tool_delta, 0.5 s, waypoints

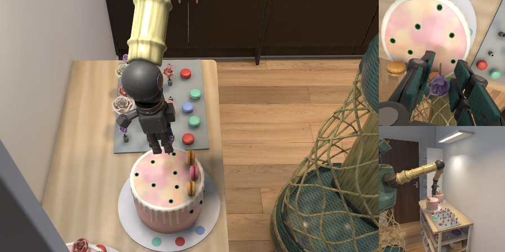R -70 901 623, 13 99 1, -3 0 100, 32. Camera 1169, 0 80 60, 100 0 0

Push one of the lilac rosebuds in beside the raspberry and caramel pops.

R484428515501501501499
